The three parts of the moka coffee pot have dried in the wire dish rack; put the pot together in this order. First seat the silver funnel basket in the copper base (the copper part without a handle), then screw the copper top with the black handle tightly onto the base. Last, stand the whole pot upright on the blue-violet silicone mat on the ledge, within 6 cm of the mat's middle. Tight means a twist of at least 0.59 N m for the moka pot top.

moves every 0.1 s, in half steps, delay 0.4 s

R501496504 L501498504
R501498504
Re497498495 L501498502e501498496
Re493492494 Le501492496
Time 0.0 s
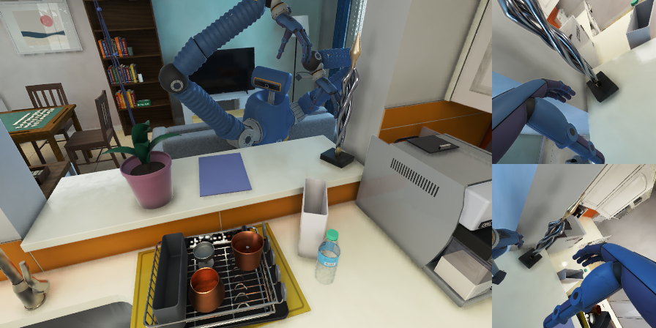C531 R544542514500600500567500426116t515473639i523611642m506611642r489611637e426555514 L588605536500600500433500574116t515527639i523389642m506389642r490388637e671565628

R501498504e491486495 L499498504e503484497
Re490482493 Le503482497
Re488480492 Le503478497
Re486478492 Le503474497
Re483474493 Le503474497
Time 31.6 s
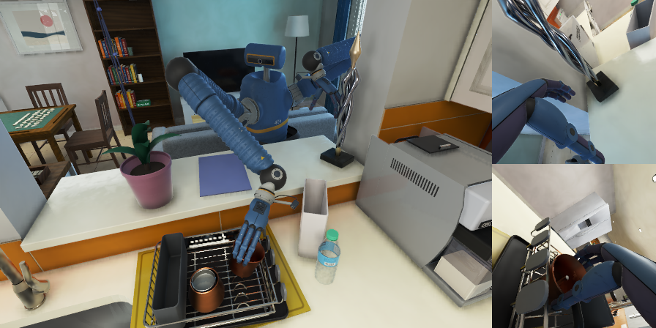C531 R496655382464590475475465410094t514495645i524604642m505604642r490600638e442545485 L588605536500600500433500574116t515527639i523389642m506389642r490388637e672544627

hold
hold
R497496503
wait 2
R499496502t502541502i497466500m501480499r500494500
hold
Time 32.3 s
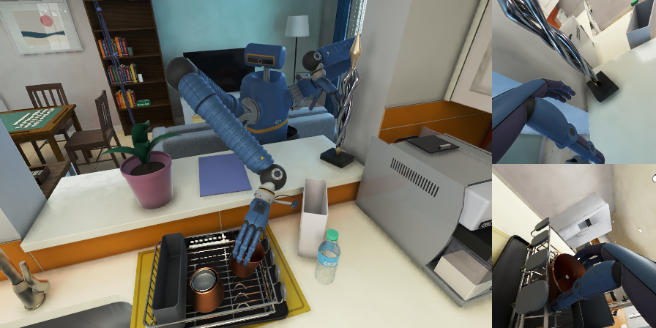C531 R496655382464590475475465410094t515495645i524604642m505604642r489599638e442545485 L588605536500600500433500574116t515527639i523389642m506389642r490388637e672544627

R499494502
R499480504
R499462504
R498442501e482496511
R492432498500502500500t501540502e460514507
R472434483501510498500e462522503
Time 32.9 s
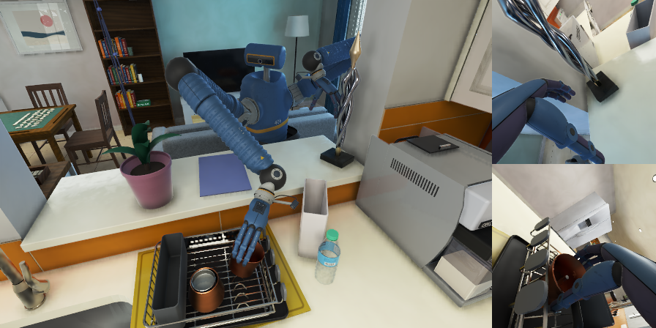C531 R495654381464590475475465410094t515495645i523604642m505604642r489599638e441545485 L588605536500600500433500574116t515527639i523389642m506389642r490388637e672544627

R447446466501520496500e482514499
R438456457499524496500e495510494
R438460457499524496500e500508494
R451470469501518498500
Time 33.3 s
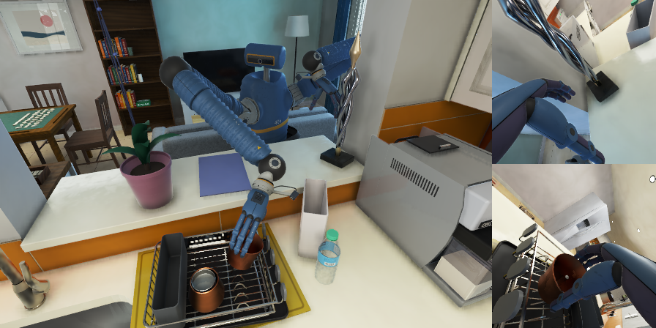C531 R492642380464590476472465411093t515496645i523604642m505604642r489599638e434546488 L588605536500600500433500574116t515527639i523389642m506389642r490388637e672544627

R466476482500512500500
R483484493498506499500
hold
hold
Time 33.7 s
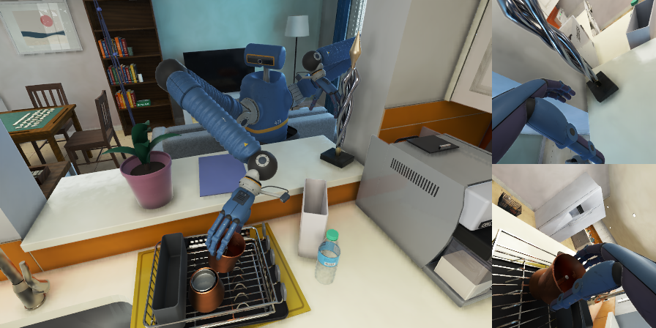C531 R480635371464592483457467416092t515496646i523604642m505604642r489599638e432547488 L587605536500600500433500574116t515527639i523389642m506389642r490388637e672544627

hold
hold
hold
hold
hold
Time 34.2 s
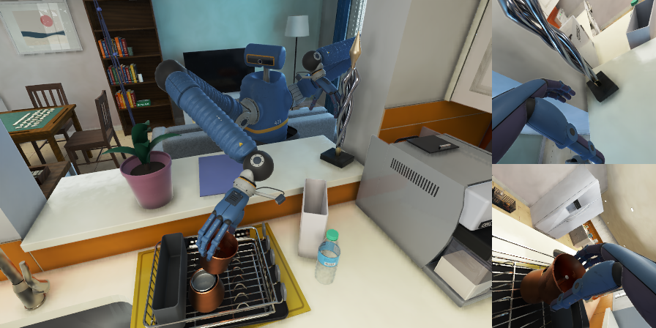C531 R477634370464592483454467417092t515496646i523604642m505604642r489599638e432547488 L588605536500600500433500574116t515527639i523389642m506389642r490388637e672544627

Rt500538501i497465499r501494501e520492495
Re541472502
Re557458506
R503492505t501538501e563458506
Re565460506
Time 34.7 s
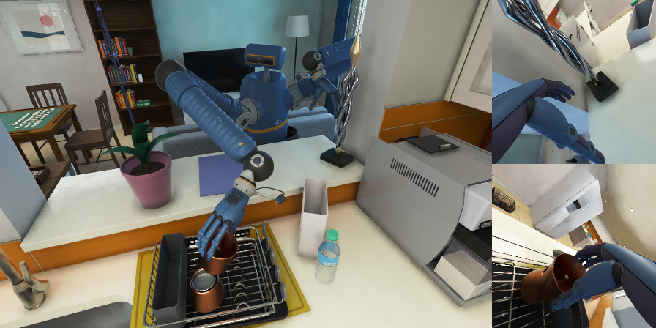C531 R477634370464592483454467417092t515496646i523604642m505603642r489598638e433546488 L587605536500600500433500574116t515527639i523389642m506389642r490388637e672544627

Re569464506
Re571466506
Re571470506
Re565476504
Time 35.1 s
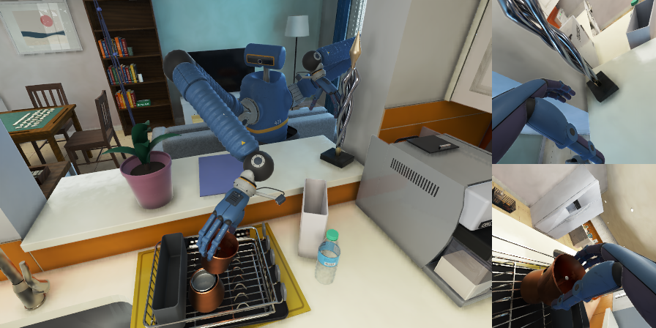C531 R478634370464592483454467417090t514498646i523602643m505602643r489597638e445536491 L588605536500600500433500574116t515527639i523389642m506389642r490388637e672544627

hold
hold
hold
hold
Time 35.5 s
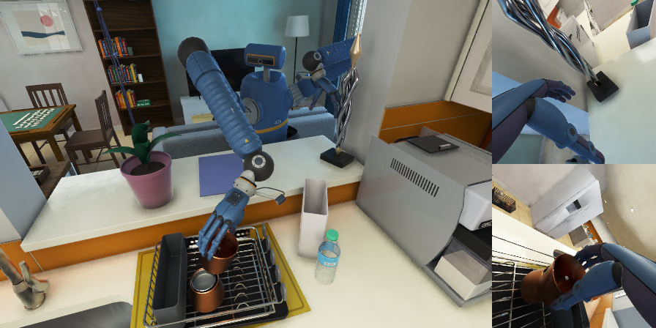C531 R478634370464592483454467417090t514497646i523602643m505602643r489597638e459529494 L587605536500600500433500574116t515527639i523389642m506389642r490388637e672544627

hold
hold
R498494501501500498500t503539501i497467499r500496500e504506493
R483498493501498490500e485512494
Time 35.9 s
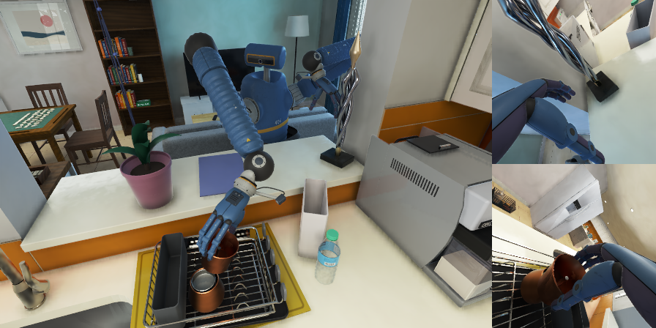C531 R478634370464592483454467417090t514497646i523602643m505602643r489597638e460528495 L587605536500600500433500574116t515527639i523389642m506389642r490388637e672544627

R463502483502498480500e454520493
R447508474503496470500e429528494
R444508471501494467500e423532494
R453508476498494470500e433534495
